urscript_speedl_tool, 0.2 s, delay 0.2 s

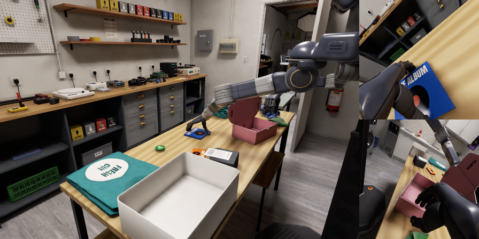R 621 398 1279, -5 96 -28, -74 -23 -63, 30, tips 15 24 125, 21 69 126, 4 69 126, -12 70 122, -28 72 109. L 124 530 1243, 0 100 -1, 81 0 -58, 96, tips 15 29 113, 21 -121 114, 4 -122 116, -13 -122 111, -28 -115 94. Base. Camera 1336, 0 33 94, 100 1 0

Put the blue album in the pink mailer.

speedl(in_tool([0.000, 0.000, 0.000, 0.00, 0.00, 0.00]), a=5) # right
rq_move(175) # right
set_thumb([0.000, 0.000, 0.000]) # right
set_index([0.000, 0.000, 0.000]) # right
set_middle([0.000, 0.000, 0.000]) # right
set_ring([0.000, 0.000, 0.000]) # right
set_little([0.000, 0.000, 0.000]) # right
speedl(in_tool([0.000, 0.000, 0.000, 0.00, 0.00, 0.00]), a=5) # left
rq_move(0) # left
set_thumb([0.000, -0.018, 0.012]) # left
set_index([0.000, 0.025, 0.016]) # left
set_middle([0.000, 0.016, 0.011]) # left
set_ring([0.000, 0.022, 0.012]) # left
set_little([-0.001, 0.010, 0.008]) # left
set_base([0.000, 0.000, 0.00])
